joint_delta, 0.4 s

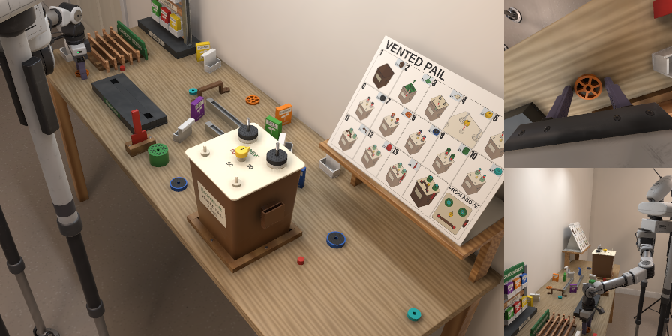R joints -71 76 100 65 99 76 39, 733 372 12, 0 0 -100, 58 82 0, 60. Torso joints 682. Base. Camera -542 -1043 1117, 66 37 -65, 49 -87 1

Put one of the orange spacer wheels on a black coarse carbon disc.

R499500500500500500501485 B500500500
